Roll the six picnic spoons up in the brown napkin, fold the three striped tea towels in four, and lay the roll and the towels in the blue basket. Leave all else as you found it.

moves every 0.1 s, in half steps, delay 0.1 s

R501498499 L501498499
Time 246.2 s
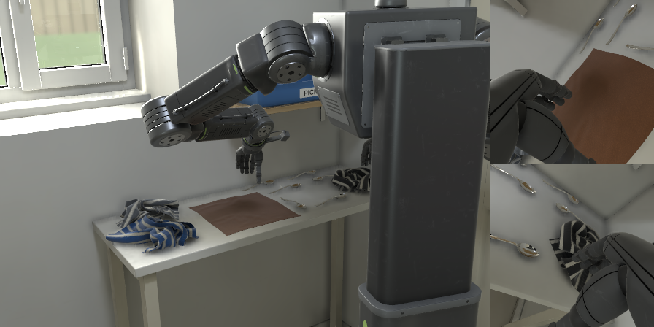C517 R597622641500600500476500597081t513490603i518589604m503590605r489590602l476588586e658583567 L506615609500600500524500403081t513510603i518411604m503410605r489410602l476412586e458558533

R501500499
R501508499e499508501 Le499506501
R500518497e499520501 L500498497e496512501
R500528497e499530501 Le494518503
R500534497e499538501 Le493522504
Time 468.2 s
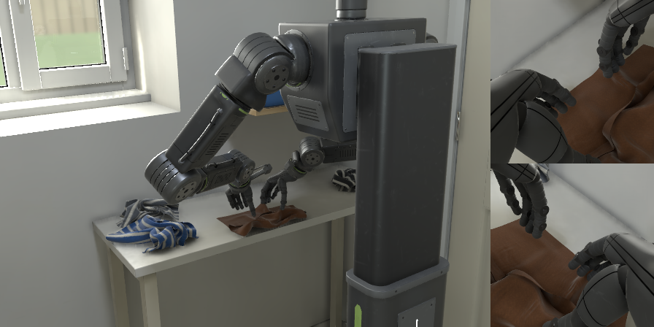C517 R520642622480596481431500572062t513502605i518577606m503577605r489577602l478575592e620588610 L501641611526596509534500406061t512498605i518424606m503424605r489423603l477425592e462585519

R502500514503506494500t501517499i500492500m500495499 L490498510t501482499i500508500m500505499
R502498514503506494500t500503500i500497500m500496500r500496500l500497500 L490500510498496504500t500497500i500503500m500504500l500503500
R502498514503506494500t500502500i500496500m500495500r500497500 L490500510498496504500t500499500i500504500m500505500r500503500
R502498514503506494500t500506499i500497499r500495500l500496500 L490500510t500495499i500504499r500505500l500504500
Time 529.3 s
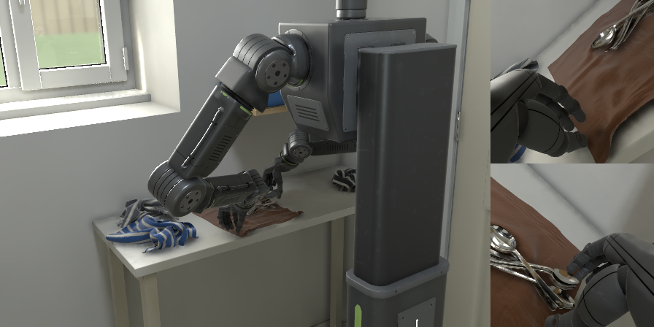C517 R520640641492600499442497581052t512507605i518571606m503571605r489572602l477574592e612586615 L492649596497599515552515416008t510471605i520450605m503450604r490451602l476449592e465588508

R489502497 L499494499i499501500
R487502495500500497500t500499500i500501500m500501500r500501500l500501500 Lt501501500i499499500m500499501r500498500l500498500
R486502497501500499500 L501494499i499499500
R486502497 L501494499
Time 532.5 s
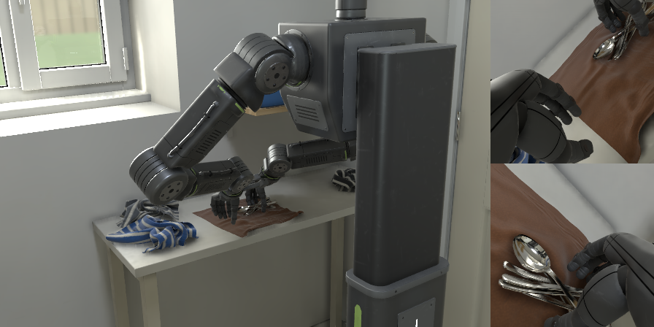C517 R508650640499600502443498582055t512505605i518573606m503573605r489574602l477575592e595589612 L488641595501599511538510408027t512480604i518441605m503441605r490440602l477439592e457581507

hold
Rt500501500i500499500m500498500r500498500l500499500
Rt500504500i500496500m500495500r500495500l500496500
Rl500496500
Rt500504500i500496500m500495500r500495500l499499499
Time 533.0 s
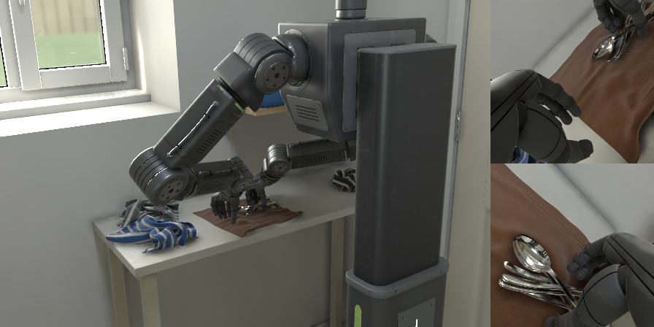C517 R508650640499600502443498582051t512507605i518571606m503570605r489570602l478570593e595589611 L489641595501599512537510408027t512480604i518441605m503441605r490440602l477439592e456581507

Rt500504500i500495500m500495500r500495500l499502499
Rt500504500i500495500m500495500r500495500l499503498
Rt500504500i500495500m500495500r500495500l499506498
Rt500504500i500494500m500495500r500495500l499507498
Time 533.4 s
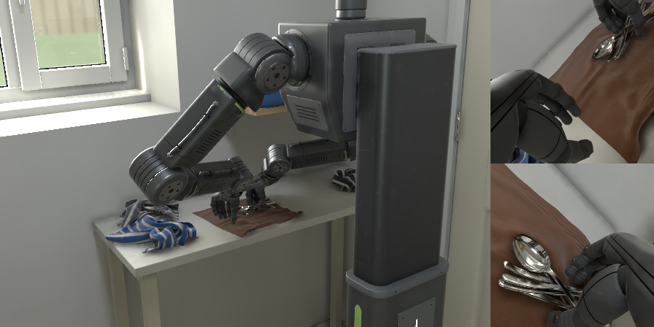C517 R508650640499600502443498582040t513512605i518565606m503564605r489565602l478568593e595589612 L489641595501599512537510408027t512480604i518441605m503441605r490440602l477439592e456581507

Rt500504500i500494500m500495500r500494500l499507498
Rt500505500i500494500m500495500r500494500
Rt500505500i500494500m500495500r500494500
Rt500505500i500494500m500495500r500494500
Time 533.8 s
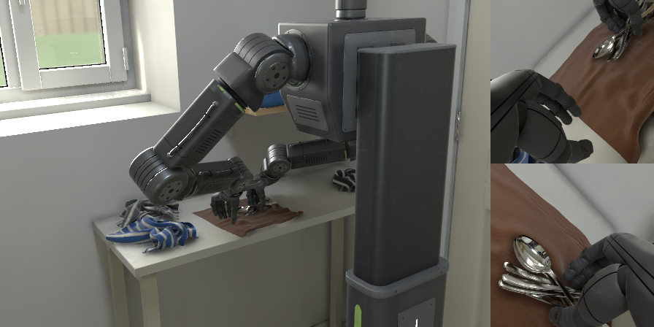C517 R508650640499600502443498582029t513516605i518558606m503558605r489558603l477573592e595589612 L489641595501599512537510408027t512480604i518441605m503441605r490440602l477439592e456581507

Rt500500499i500494500m500495500r500496500
Ri500494500m500495500r500500499
Rt500498500i500494500m500494500
Rt500499500i500494499m500499499
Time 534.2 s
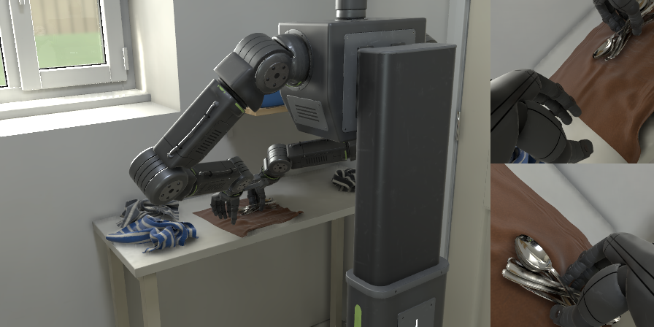C517 R508650640499600502443498582022t513517604i518551606m503552606r489555602l477573592e595589612 L489641595501599512537510408027t512480604i518441605m503441605r490440602l477439592e456581507

Ri500493499m500500499
Rt500502500i500496500m500498500
Rt501511498i499495498m500496499
Rt502519496i499492496m500494498r500499500l500501500
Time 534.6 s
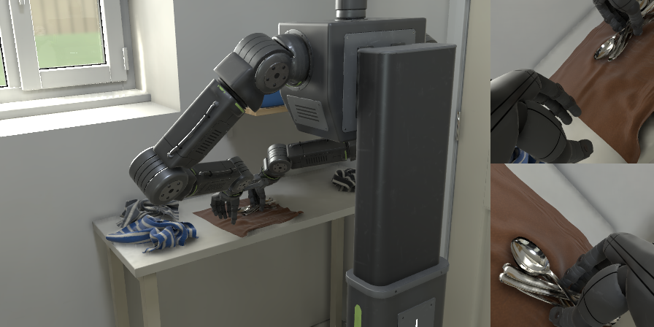C517 R508650640499600502443498582019t512516604i518546606m503550605r489557602l477574592e595589612 L489641595501599512537510408027t512480604i518441605m503441605r490440602l477439592e456581507

Rt502523494i499489495m501493498r500498500
hold
Ri499491497m500495499r500498500
Rt501511496m500495498
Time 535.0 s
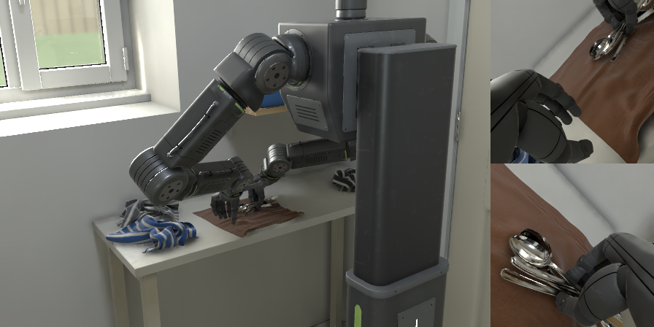C517 R508650640499600502443498582001t514531602i517542604m504545604r489555602l477574592e595589612 L489641595501599512537510408027t512480604i518441605m503441605r490440602l477439592e456581507

Rt501511496i499490496m500494498r500498500
Rt500507498i500492497m500496498
Rt500508498m500495499
Rt501511497i500490497m500495498r500498500
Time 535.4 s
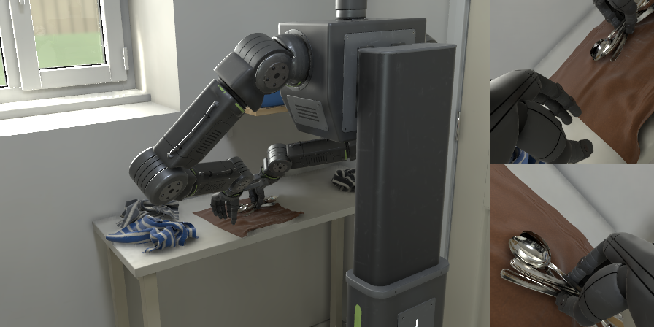C517 R508650640499600502443498582000t514530602i517541604m503544605r489553602l477574592e595589612 L489641595501599512537510408027t512480604i518441605m503441605r490440602l477439592e456581507

Rt501513495i499489496m500494498
Rt501514495
Ri501488495m501493497r500498499
hold
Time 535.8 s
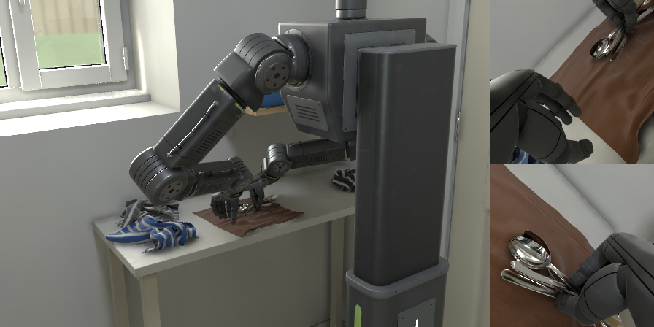C517 R508650640499600502443498582000t513530603i514541605m503543605r489551602l477574592e595589612 L489641595501599512537510408027t512480604i518441605m503441605r490440602l477439592e456581507

hold
hold
hold
R503498497
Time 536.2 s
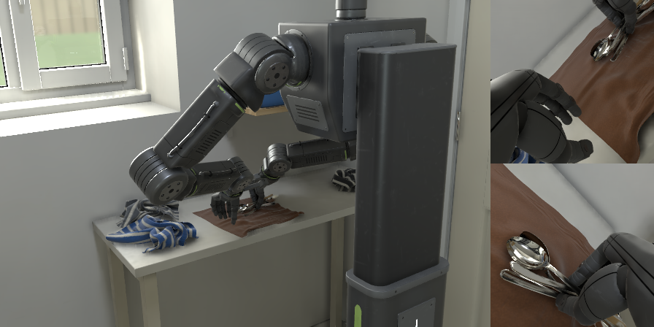C517 R508650640499600502443498582000t513530603i515540605m504543605r489550601l477574592e595589612 L489641595501599512537510408027t512480604i518441605m503441605r490440602l477439592e456581507

R503494497
R501490499
R501488499t501509497i502492497m500497499r500501501
R501486499500500500500m500499500
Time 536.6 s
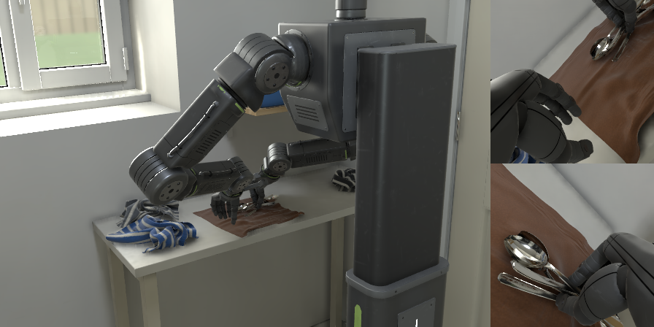C517 R508649640499600501443498582000t513530603i515540605m504540604r489550601l477574592e596589612 L489641595501599512537510408027t512480604i518441605m503441605r490440602l477439592e456581507

R501486499
R503486500r500499500
R501488501
R501490499
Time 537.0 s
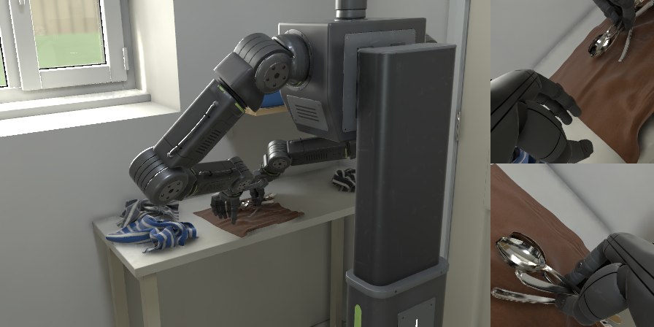C517 R508647640499600501443498582000t514529603i519540605m504541605r489551602l477574592e596589612 L489641595501599512537510408027t512480604i518441605m503441605r490440602l477439592e456581507

Rt501512496i498491496m500498499r500498499
R501496499t501514495i498490495m500497498r500497499
Rt501516494i497489495m500496498
hold
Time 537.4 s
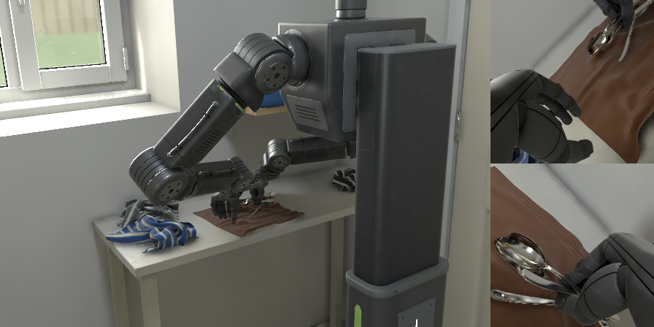C517 R508646640499600501443498582000t514530603i516540605m504541605r489550602l477574592e596589612 L489641595501599512537510408027t512480604i518441605m503441605r490440602l477439592e456581507

hold
Rt502516494i498487494
hold
hold
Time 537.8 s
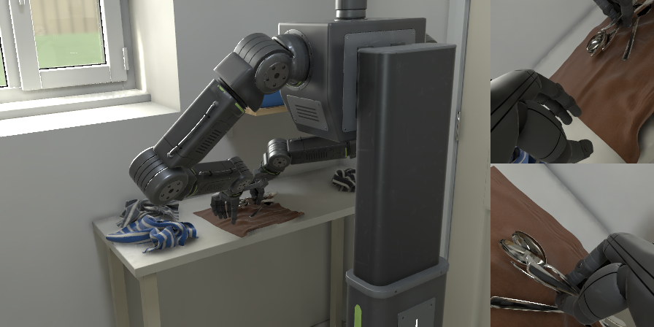C517 R508646640499600501443498582000t514530603i519540605m503541604r489549601l477574592e596589613 L489641595501599512537510408027t512480604i518441605m503441605r490440602l477439592e456581507

Ri497487493
hold
R500498497 L500498497
R495498494 L496498496500502500500
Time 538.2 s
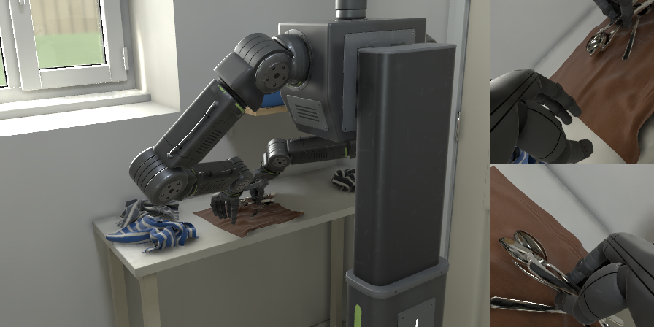C517 R508646640499600501443498582000t514530603i518540605m503541604r489549601l477574592e596589612 L489641595501599512537510408027t512480604i518441605m503441605r490440602l477439592e456581507

R490498493500502503500 L492496494
R486498491 L492494494500504500500
R486498491 L490494493500504500500
R486498491501502501500 L492494491500504500500
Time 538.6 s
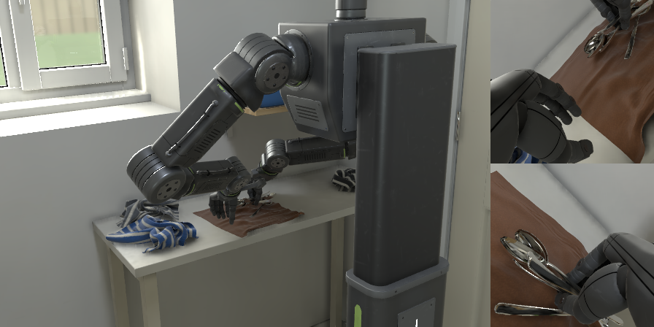C517 R506646639498600501444498583000t514530603i517540605m503541604r489549601l477574592e595589612 L487641594502599512536510407027t512480604i518441605m503441605r490440602l477439592e455579506

R486498491501504501500 L492496491500504500500
R486498491 L492494494500504500500
R486496491500502503500 L492494494500504500500
R486496491501502504500 L490494493501504501500
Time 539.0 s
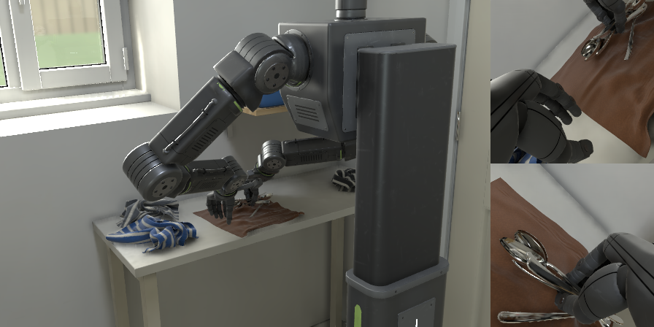C517 R503646638497600502445497583000t514530603i517540605m503541604r489549601l477574592e592590611 L485640593502599511534510406027t512480604i518441605m503441605r490440602l477439592e454578504

R486496491 L490496493501506501500
R486498491500502503500 L492496491
R486498491500502503500 L490494493499504501500
R486498491 L492494494500504500500
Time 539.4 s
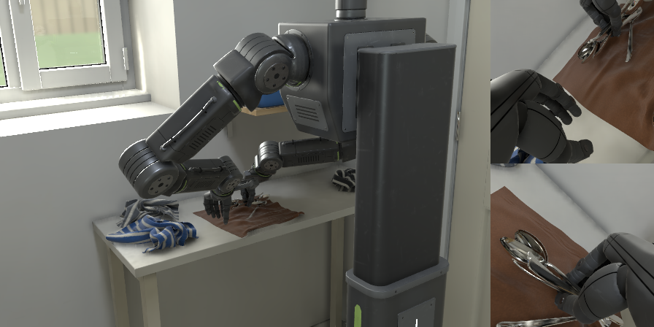C517 R500646636495600502446496584000t514530603i517540605m503540604r489549601l477574592e590590609 L483639592502599512531511406027t512480604i518441605m503441605r490440602l477439592e452576503

R487498493501502501500 L493496496500504500500
R493498496501502501500
L500498497
hold
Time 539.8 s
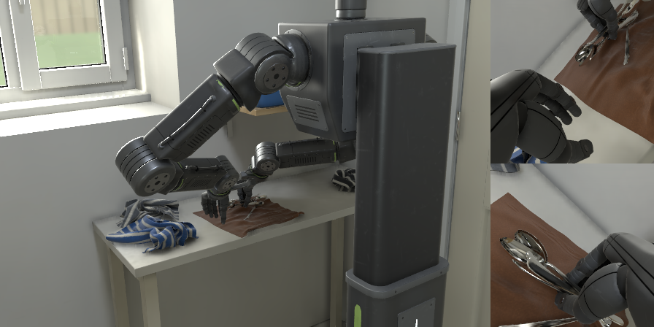C517 R498646635495600503447495585000t514530603i517540605m503540604r489549601l477574592e588591608 L482639591502599512529510405027t512480604i518441605m503441605r490440602l477439592e451574502

hold
hold
Rt500517493m500497499r501498500
hold
L504498499
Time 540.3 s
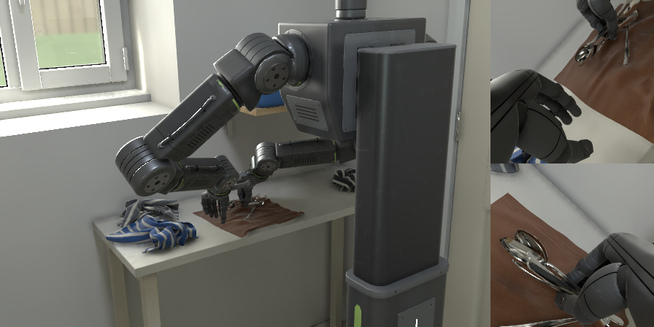C517 R498646635494600503447495585000t514530603i517540605m503541605r490549602l477574592e588591608 L482639591502599512529510405027t512480604i518441605m503441605r490440602l477439592e451574502

hold
hold
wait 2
R501500499
R501502499
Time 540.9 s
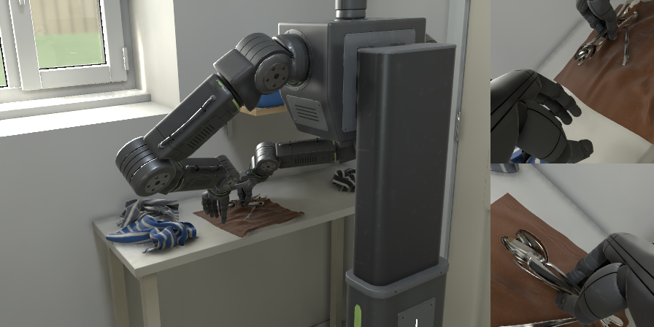C517 R498646635494600503447495585000t514530603i517540605m503541605r490548602l477574592e588591608 L482639591502599512529510405027t512480604i518441605m503441605r490440602l477439592e451574502

R501506499
R503506497
R503506497
R501506499t502516493m501496497e497496506
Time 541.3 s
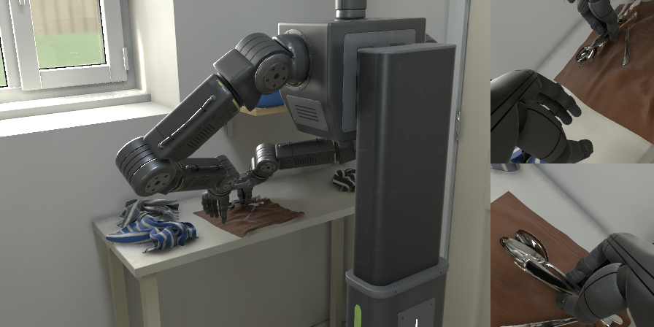C517 R498647635494600503447495585000t514530603i517540605m503541605r490548602l477574592e588591608 L482639591502599512529510405027t512480604i518441605m503441605r490440602l477439592e451574502

R501506499
R503506500
R503506500m500497499
R503506500
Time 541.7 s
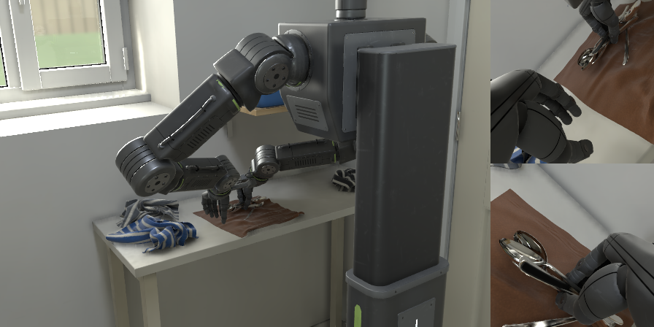C517 R498649635494600503447495585000t514531603i517540605m504541604r490547602l477574592e587590608 L482639591502599512529510405027t512480604i518441605m503441605r490440602l477439592e451574502

R501506499
R503506497
Rt501515494i499488494m501495497r499499500
hold
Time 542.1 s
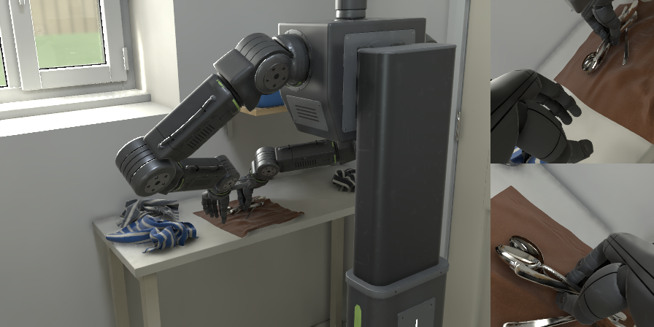C517 R498650635494600503447495585000t514531603i517541605m503541605r490547602l477574592e587591608 L482639591502599512529510405027t512480604i518441605m503441605r490440602l477439592e451574502

hold
hold
hold
Rt501514495i500489495m500497498r500499500l500499500
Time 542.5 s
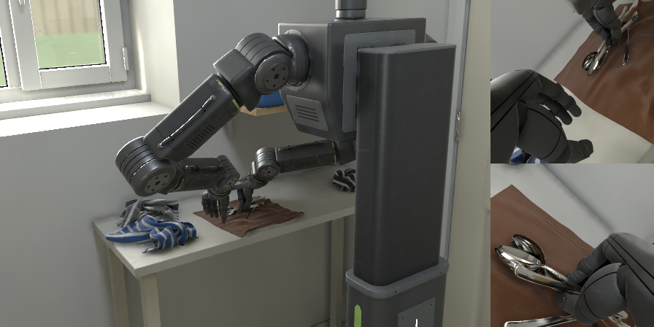C517 R498650635494600503447495585000t514531603i516540604m504540604r489547602l477574592e587591608 L482639591502599512529510405027t512480604i518441605m503441605r490440602l477439592e451574502

Rt500508498i500496498m500502500r500501500l500491502
Rt499501501i501506501m500507501r500502500l501483501
Rt499498502i501512502m500508501r500503500l500484500
Rt499497502i501509501m500508501l501486498
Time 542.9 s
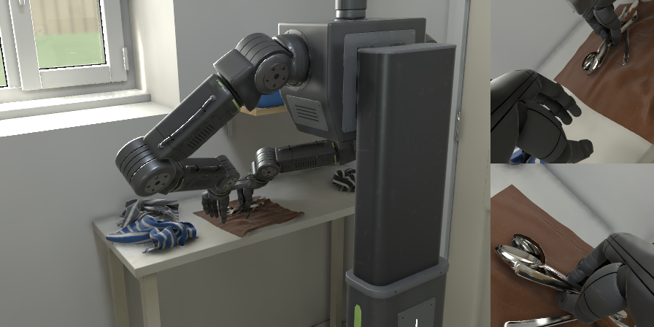C517 R498650635494600503447495585000t514532603i517542605m504542604r489547602l476566594e587591608 L482639591502599512529510405027t512480604i518441605m503441605r490440602l477439592e451574502

Rm500504500l499494499
Rt499497500i500502499m500504500r500503501l500498499
Rm500502500
Rt500499499r500502500
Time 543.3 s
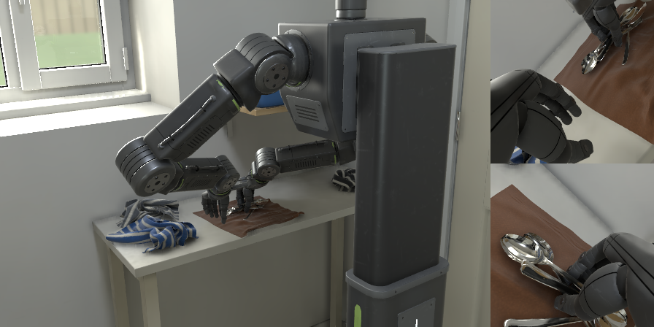C517 R498650635494600503447495585010t513528605i517551606m504550605r489550602l476553592e587591608 L482639591502599512529510405027t512480604i518441605m503441605r490440602l477439592e451574502

hold
Rt500499500i500501500m500502500r500502500l500502500
hold
Rt500497500i500503500m500503500r500503500l500503500
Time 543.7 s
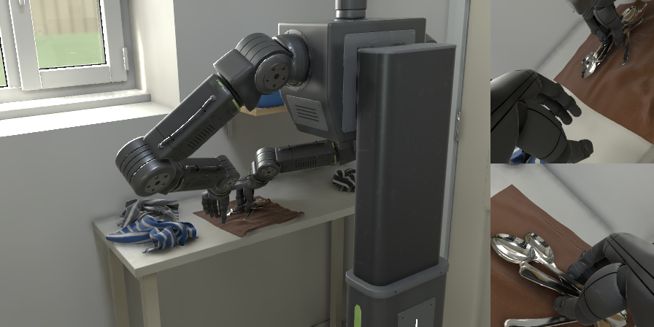C517 R498650635494600503447495585012t512527604i517552605m504552605r489552602l477554592e587591608 L482639591502599512529510405027t512480604i518441605m503441605r490440602l477439592e451574502

hold
R501498501m500502500
hold
Rt500498500i500502500m500502500r500502500l500502500
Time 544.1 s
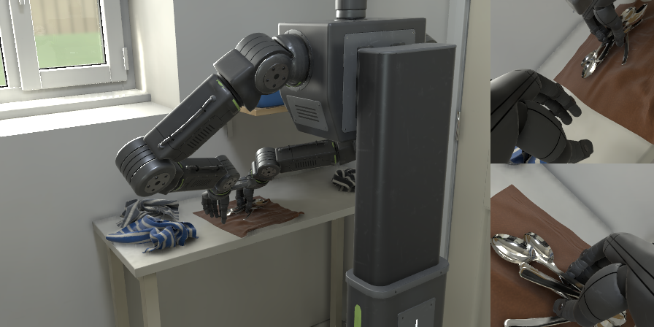C517 R498650635494600503447495585018t512524604i517555605m503554605r489555602l477557592e587591608 L482639591502599512529510405027t512480604i518441605m503441605r490440602l477439592e451574502

Rm500502500
Rt500496500i500503500m500503500r500504500l500503500
hold
Rr500502500l500502500
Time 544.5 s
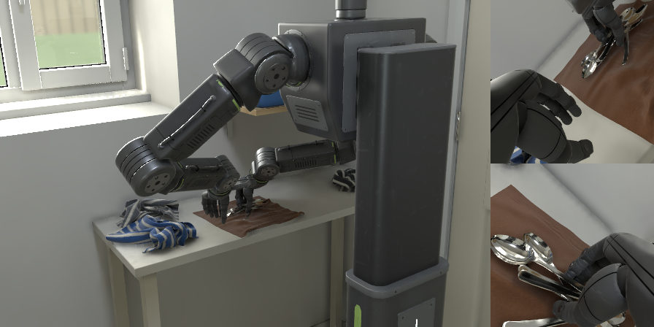C517 R498650636494600503447495585022t512522604i517557605m503557605r489557602l477559592e587591608 L482639591502599512529510405027t512480604i518441605m503441605r490440602l477439592e451574502

Rm500501500
hold
hold
hold
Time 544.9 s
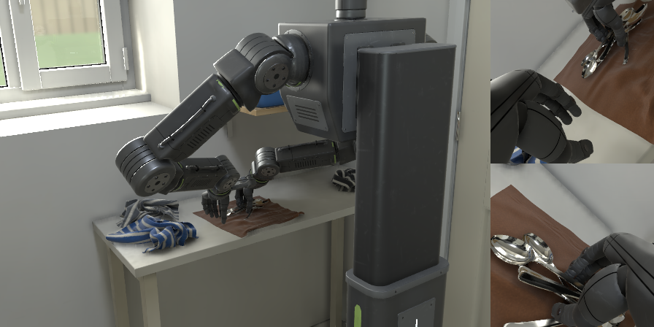C517 R498650636494600503447495585026t512520604i517558605m503559605r489559602l477561592e587591608 L482639591502599512529510405027t512480604i518441605m503441605r490440602l477439592e451574502

hold
R504490499
R503482497
R503476497
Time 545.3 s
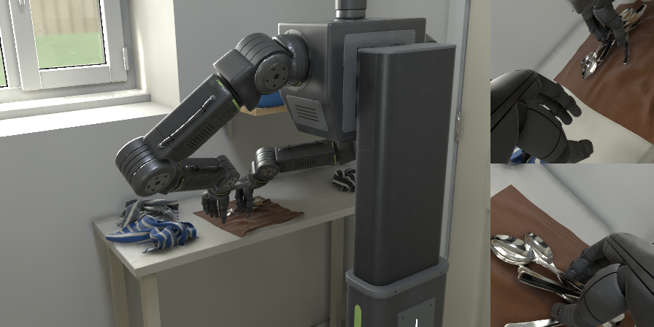C517 R498650636494600503447495585026t512520604i517558605m503559605r489559602l477561592e587591608 L482639591502599512529510405027t512480604i518441605m503441605r490440602l477439592e451574502

R503476497
R506476497
R509476497t501498500i500503500m500502500r500502500l500502500
R514478498
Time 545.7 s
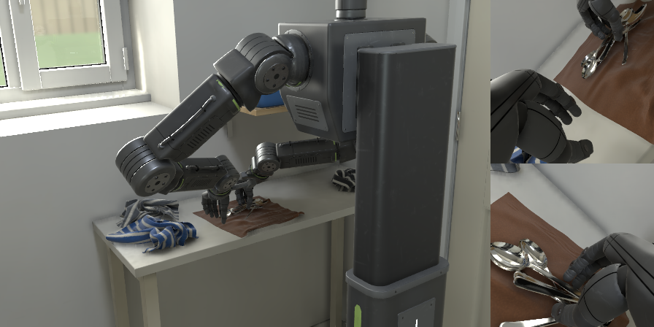C517 R498646635494600503447495585026t512520604i517558605m503559605r489559602l477561592e588590609 L482639591502599512529510405027t512480604i518441605m503441605r490440602l477439592e451574502

R520480498t500497500i500503500m500503500r500503500l500503500
R528482498t500496500i500504500m500504500r500504500l500504500
R537482498i500503500m500503500r500503500l500503500
R541484497t500494500i500505500m500505500r500505500l500505500
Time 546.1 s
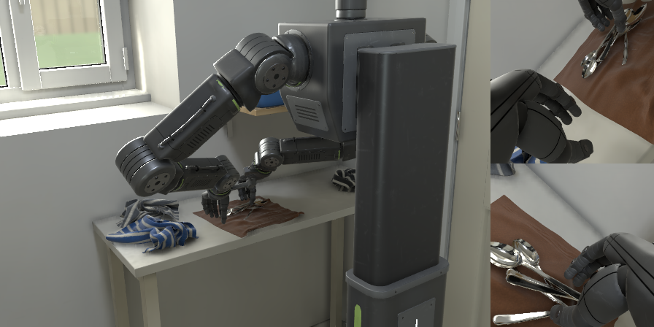C517 R501642635494600503447495585033t513517604i517562605m503562605r489563602l477564592e592590610 L482639591502599512529510405027t512480604i518441605m503441605r490440602l477439592e451574502

R542486498t500497500i500502500m500502500r500502500l500502500
R542486498t500494500i500506500m500506500r500506500l500504500
R540486498t500495500m500505500l500503500
R528490498l500503500
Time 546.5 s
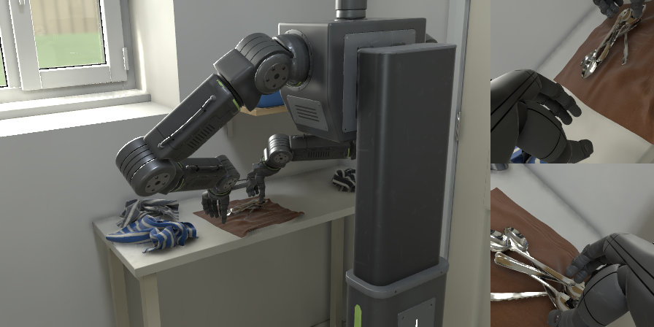C517 R508640635494600503447495585042t512512604i517567605m503566605r489567602l477568592e599590611 L482639591502599512529510405027t512480604i518441605m503441605r490440602l477439592e451574502

Rl500503500
R506498497
hold
hold
Rt500499500i500502500m500501500r500502500l500501500 Lt500503500i500498500m500498500r500498500l500498500
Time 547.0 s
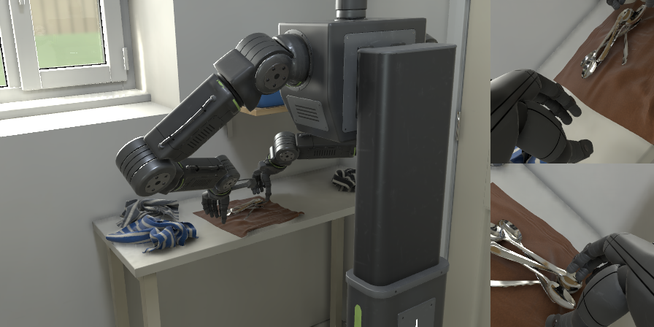C517 R511639634494600503447495585050t512508604i517570605m503570605r489571602l477573592e603590611 L482639591502599512529510405027t512480604i518441605m503441605r490440602l477439592e451574502

R501500501 L501498504
R501500501499498501500i500501500m500501500 L503500509
R501500504 L503500511500498497500e497500517
L504500513e498500516
R501500504499498501500 L502500514
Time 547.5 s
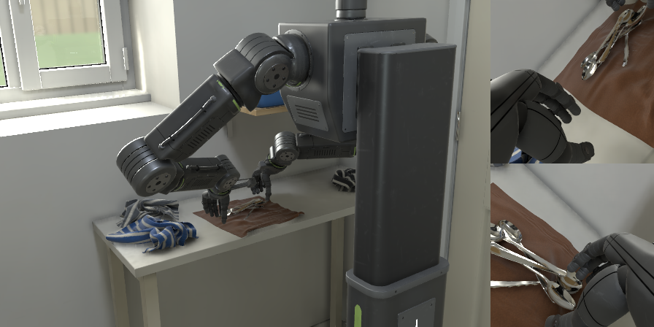C517 R511639635494600502446495584052t512507604i518572605m503571605r489572602l477574592e603590611 L483639593502599512529510405031t512483604i518439605m503439605r490438602l477437592e451574503

Rt500498500i500501500m500502500r500501500l500501500 L502500514t500502500i500498500m500497500r500498500l500497500
R500500503498498504500 L504500513
Rt500499500m500501500 L504498513500498497500m500498500
R500500503 L503498511
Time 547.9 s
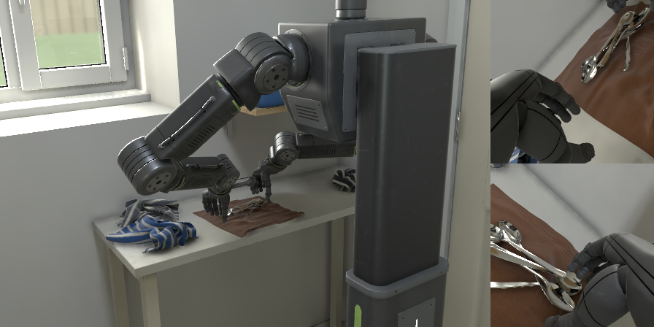C517 R511639635493600501446495584054t512506604i518572605m503573605r489573602l477575592e603589612 L483639595503599511530510405034t512484604i518437605m503437605r490437603l476435592e451575506

R503500503499498501500 L501500513
R501500504 L502500514
R503500503499498501500t500499500i500502500m500501500r500501500l500501500 L502500514501500499500t501503500i500497500m500498500r500498500l500498500
R500498503 L504498513
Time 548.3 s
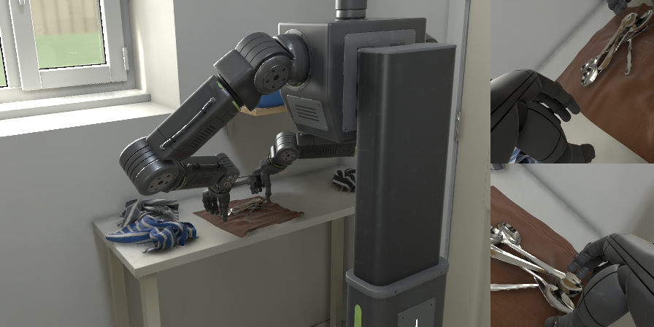C517 R511639636492600500445495583054t512506604i518573605m503573605r489573602l477575592e603589612 L483639598504599511531509405035t512485604i518437605m503436605r490436603l476434592e452576507

R501498501499498501500i500501500 L503500511500498497500
R500498503 L504500513
R500500503500498503500 L504500513500498497500
R500500503t500498500i500501500m500502500r500502500l500502499 L502498514t500502500i500498500m500498500r500497500l500498500
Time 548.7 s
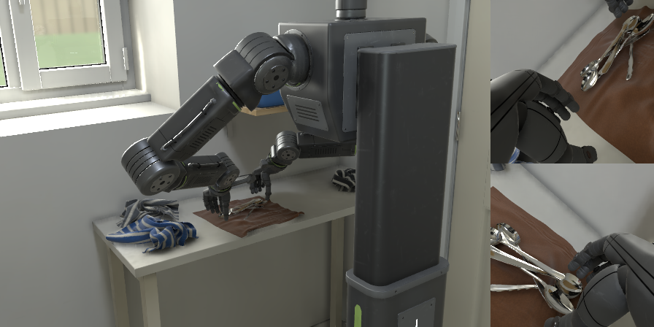C517 R511639637491600500444495583056t512505604i518574605m503574605r489574602l477575592e604589612 L483639600506599512532509406040t513487604i518434605m503434605r490435602l476432592e452576509

R501500501498498504500e501496507 L502498514
R501500501m500501500e500494508 L502500514501498499500
R500500503 L504500513
R500500503499500501500 L504500513500498497500
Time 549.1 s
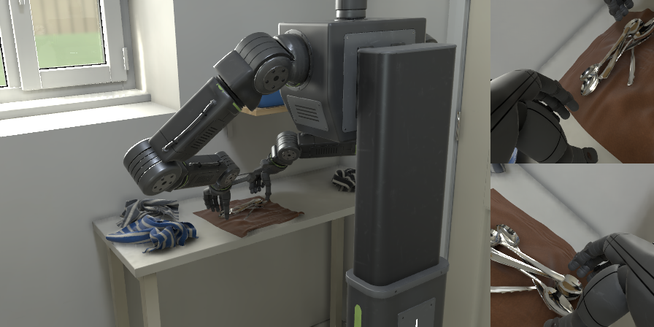C517 R511640637489599499443495582059t512504604i518575605m503575605r489576602l478575592e604588613 L483639603506599512532509406044t513489604i518432605m503433605r489432602l476431592e453577511

R500498503499498501500 L503500511
R500498503t500499500i500501500m500501500r500501500l499504499 L501500513t500502500i500498500m500497500r500498500l500497500
R501500504499498501500 L503500511500500497500
Ri500501500 L504498513t500502500
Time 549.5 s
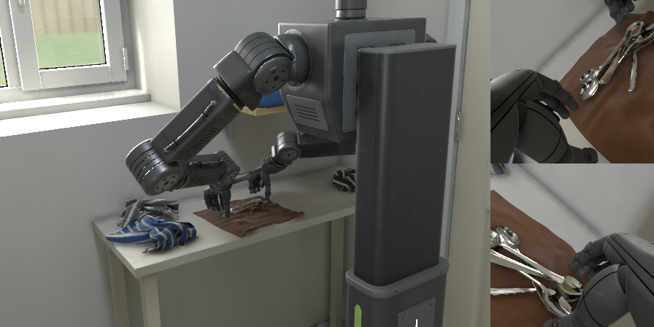C517 R510639638489599498443495582059t512503604i518575605m503575605r489576602l478575592e604588614 L484640605508599512533509406045t513489604i518432605m503432605r489431602l476430592e454578513

R501500501499498501500 L504500513
R500500503500498503500 L502500514501498499500
L502500514
R500500503500500503500t500498500i500502500m500502500r500501500l500501500 L501498513501498499500t500503500i500497500m500498500r500497500l501499500
